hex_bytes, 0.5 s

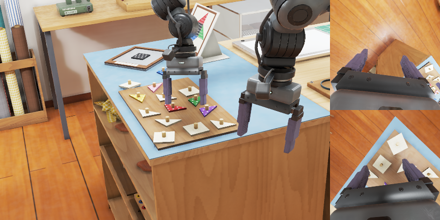R 19 549 1203, -4 95 -30, -94 7 33, 94. L 172 473 831, -13 99 -2, -79 -9 61, 94. Base. Camera 653, -3 43 90, 100 7 0

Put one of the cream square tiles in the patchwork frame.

8CE91C8E26B6B6C96E9E9800800800800800800000800800800
